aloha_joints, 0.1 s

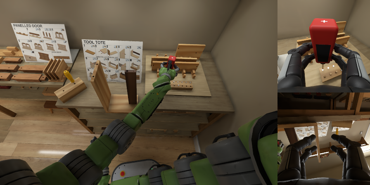R joints -93 11 1 50 -57 -107 62, 311 180 817, 100 9 0, -9 100 0, 41, tips 19 -28 146, 18 28 146, -18 28 147, -18 -28 147. L joints -45 22 32 39 -25 -31 134, 659 -289 976, 82 -46 -34, -49 -87 0, 35, tips 18 24 146, 18 -26 146, -18 -27 146, -18 24 146. Torso joints 729. Base. Camera 103 -10 1564, 55 -7 -83, -13 -99 0
[-0.782, 0.377, 0.551, 0.682, -0.445, -0.540, 2.336, 0.27, 0.018, 0.024, 0.146, 0.018, -0.026, 0.146, -0.018, -0.027, 0.146, -0.018, 0.024, 0.146, -1.628, 0.193, 0.019, 0.865, -0.996, -1.864, 1.089, 0.32, 0.019, -0.028, 0.146, 0.018, 0.028, 0.146, -0.018, 0.028, 0.147, -0.018, -0.028, 0.147, 0.729, 0.000, 0.000, 0.000]

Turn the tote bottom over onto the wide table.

[-0.781, 0.386, 0.533, 0.677, -0.463, -0.525, 2.347, 0.16, 0.019, -0.013, 0.126, 0.018, 0.026, 0.113, -0.017, 0.024, 0.114, -0.018, -0.024, 0.115, -1.627, 0.193, 0.019, 0.865, -0.996, -1.864, 1.089, 0.32, 0.019, -0.029, 0.146, 0.018, 0.028, 0.146, -0.018, 0.028, 0.146, -0.018, -0.028, 0.147, 0.729, 0.000, 0.000, 0.000]
